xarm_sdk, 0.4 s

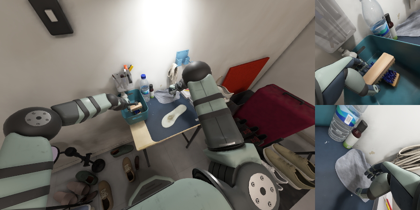R 623 -372 70, 0 0 -100, 100 0 0, 40, tips 13 13 104, 17 66 105, 4 66 105, -10 67 102. L 614 -43 78, -1 -21 -98, -100 8 -1, 49, tips 12 -8 104, 17 -71 105, 4 -69 106, -11 -69 102. Camera 127 -33 638, 60 -26 -76, -40 -92 0
right.set_servo_cartesian([622.5, -371.5, 69.7, -179.9, -0.3, 90.3])
right.set_gripper_position(422)
right.move_thumb(12.9, 13.1, 104.2)
right.move_index(17.5, 65.5, 105.0)
right.move_middle(3.6, 65.9, 104.8)
right.move_ring(-10.2, 66.8, 102.2)
left.set_servo_cartesian([613.9, -42.7, 77.9, -179.7, -12.2, -94.9])
left.set_gripper_position(515)
left.move_thumb(12.4, -8.3, 103.9)
left.move_index(17.4, -70.7, 105.1)
left.move_middle(3.7, -68.7, 105.5)
left.move_ring(-10.9, -68.9, 102.4)

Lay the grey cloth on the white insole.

right.set_servo_cartesian([631.2, -371.0, 66.1, -179.9, -0.3, 90.3])
right.set_gripper_position(430)
right.move_thumb(13.1, 12.5, 104.2)
right.move_index(17.4, 65.8, 105.0)
right.move_middle(3.6, 66.2, 104.8)
right.move_ring(-10.3, 66.6, 102.2)
left.set_servo_cartesian([613.0, -42.9, 101.2, -179.6, -12.2, -94.9])
left.set_gripper_position(499)
left.move_thumb(12.4, -8.8, 104.3)
left.move_index(18.0, -69.7, 104.9)
left.move_middle(3.7, -68.9, 105.2)
left.move_ring(-10.9, -69.7, 102.4)
